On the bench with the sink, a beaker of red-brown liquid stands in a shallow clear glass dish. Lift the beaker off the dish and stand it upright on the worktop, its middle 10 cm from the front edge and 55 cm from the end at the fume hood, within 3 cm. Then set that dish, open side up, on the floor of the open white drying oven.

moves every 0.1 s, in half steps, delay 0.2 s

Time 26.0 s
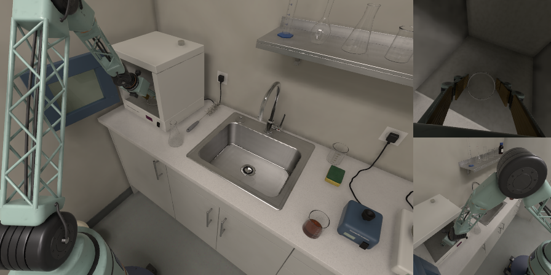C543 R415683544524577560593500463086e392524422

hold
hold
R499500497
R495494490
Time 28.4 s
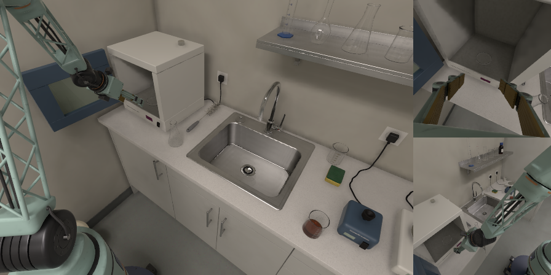C543 R397660500524577560593500463110e382497383

hold
hold
hold
hold
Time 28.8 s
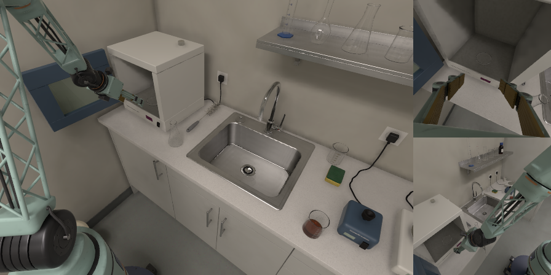C543 R397660500524577560593500463110e382497383

hold
hold
hold
hold
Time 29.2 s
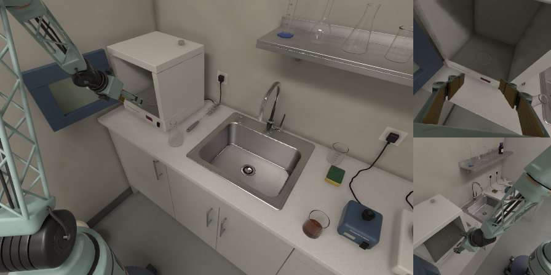C543 R397660500524577560593500463110e382497383

done
